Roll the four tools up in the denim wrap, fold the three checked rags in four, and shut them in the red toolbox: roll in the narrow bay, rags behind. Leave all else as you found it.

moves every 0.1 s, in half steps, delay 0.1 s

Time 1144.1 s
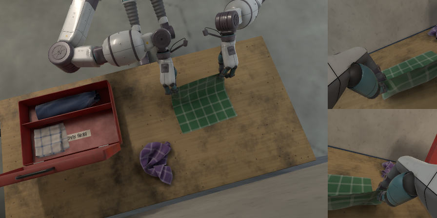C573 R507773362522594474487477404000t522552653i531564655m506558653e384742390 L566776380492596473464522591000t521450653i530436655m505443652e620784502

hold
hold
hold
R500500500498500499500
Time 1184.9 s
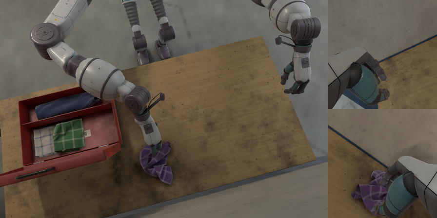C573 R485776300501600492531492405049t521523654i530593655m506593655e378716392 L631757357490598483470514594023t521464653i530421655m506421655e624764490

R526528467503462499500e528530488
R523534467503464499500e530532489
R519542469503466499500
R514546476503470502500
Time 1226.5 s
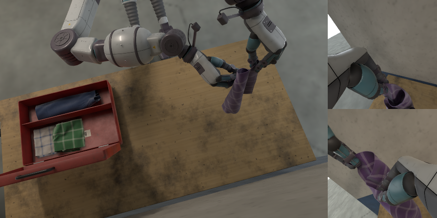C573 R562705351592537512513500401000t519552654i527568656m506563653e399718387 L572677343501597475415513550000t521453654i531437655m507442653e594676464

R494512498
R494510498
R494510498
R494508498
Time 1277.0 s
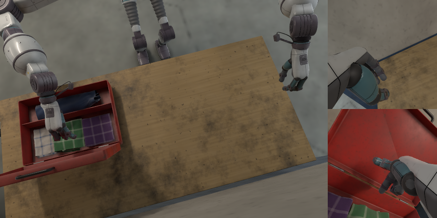C573 R383770307505592462514462409000t581607604i524572657m509555593e312730447 L630757361490598483470514594022t522463653i530420654m506421654e634724508

R495550479497480498500t454443492i499497499
R496550481497480498500t455445494e503500492
R496548481497482498500t455445494e505500489
R495548482498482499500t455445493i499495499e507500486
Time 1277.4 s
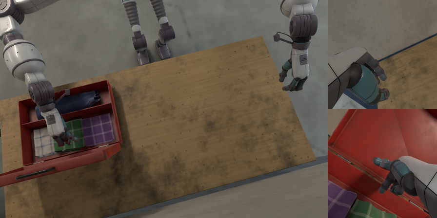C573 R383780302511592461527460412000t581607604i524572657m509555593e312732446 L630757361490598483470514594022t522463653i530420654m506421654e634724508

R495548482498484499500t453443492i499497499e509502484
R495542482498484499500t453443492
R496538485498486499500t454445493i500496499
R497526491498490499500t454445493i500497499
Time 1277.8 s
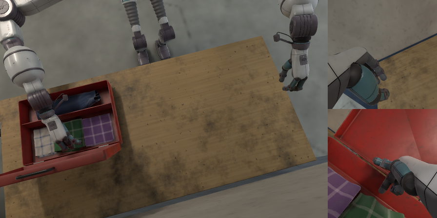C573 R382789299516591462536459417000t581607604i524571656m509555593e314732443 L630757361490598483470514594022t522463653i530420654m506421654e634725508

R499516494t454444492
R499506497t452443492
Rt452443492i500498500
R500500500t453444493
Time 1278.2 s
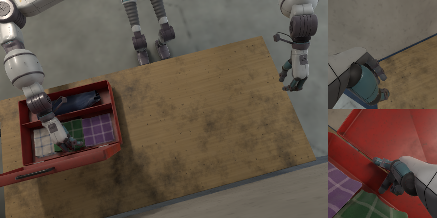C573 R382792297518591462539458418000t581607604i524571656m509555593e315732441 L630757361490598483470514594022t522463653i530420654m506421654e634725508

Rt452443492
Rt453445493i500497499
Rt452443492
Rt451443492
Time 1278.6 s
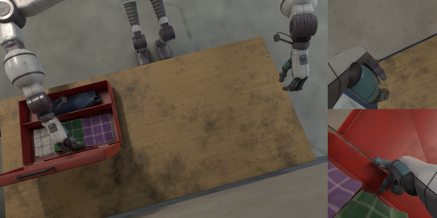C573 R382792297518591462539458418000t581607604i524572657m509555593e315732441 L630757361490598483470514594022t522463653i530420654m506421654e634725508

R500502500t453444492i501498499
R500506500t455445491i500497499
R502510501t458446486
R503512499t459447484i499497499
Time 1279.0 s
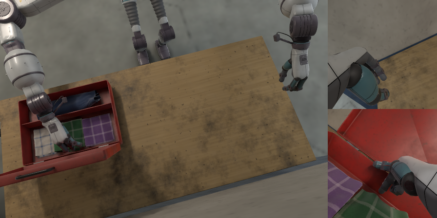C573 R382793297518591462539458418000t575604611i524570656m509555593e315732441 L630757361490598483470514594022t522463653i530420654m506421654e634725508

R503516499500498500500t462449485i499497498
R501518498t462449486
R500518500t461448487i498497498
R501516498t456448494i499496498
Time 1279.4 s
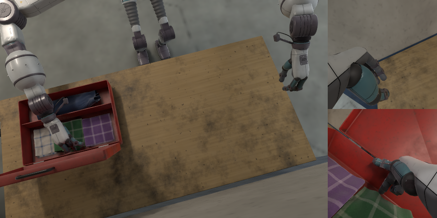C573 R382796297518591462539458418000t581607604i524569656m509555593e316733440 L630757361490598483470514594022t522463653i530420654m506421654e634725508

R503512499t454447495i498499499
Rt454448496i499498499
R500502500t452447495i499498499
Rt453448494i500497499
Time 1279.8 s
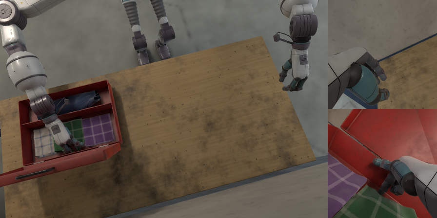C573 R383798297518591462539458418000t576604610i525567656m509555593e316733440 L630757361490598483470514594022t522463653i530420654m506421654e634725508

Rt458452491
Rt459453489
Rt458452488
R499502502t459454489i500496499
R499504502t460455489
R500506500t458453488i501492498
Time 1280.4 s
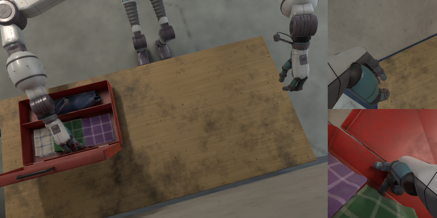C573 R383799297518591462539458418000t574604612i524568656m509555593e316733440 L630757361490598483470514594022t522463653i530420654m506421654e634725508

R500508500t459455490
R500510500500502500500t460455489
R497510501t458453487i502490497
R500500500500500500500t459455490i502489497
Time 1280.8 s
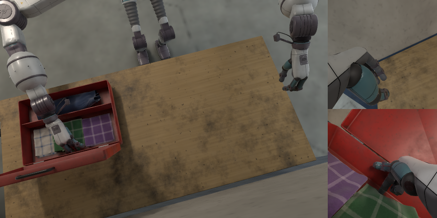C573 R383799297518591461539457418000t573603613i524568656m509555593e316734440 L630757361490598483470514594022t522463653i530420654m506421654e634725508

Rt458453488i502488497
Rt458453488i502488496
Rt460455490
Rt458453487
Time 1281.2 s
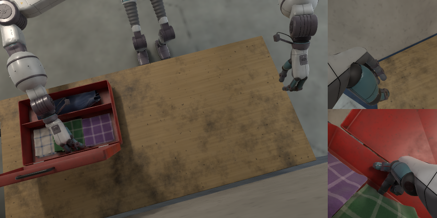C573 R383799297518591462539457418000t574603613i525565655m509555593e316734440 L630757361490598483470514594022t522463653i530420654m506421654e634725508

Rt459455490i502489496
Rt457453488i502488496
Rt458453488
R503502499t459455489i502488496
R504502501t460455488i502487495
R509502501t457453488i502486495
R509502501t459455490
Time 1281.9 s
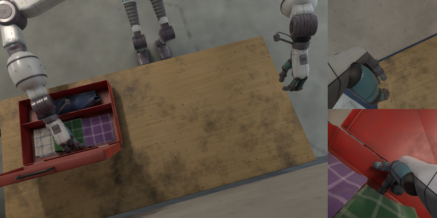C573 R383799297518591461539457418000t574603612i526561654m509555593e316734440 L630757361490598483470514594022t522463653i530420654m506421654e634725508

R511504502t459455490i502487495
R511504502t458453488i502487495
R512502501t459455490
R512504501t457453488i503486495
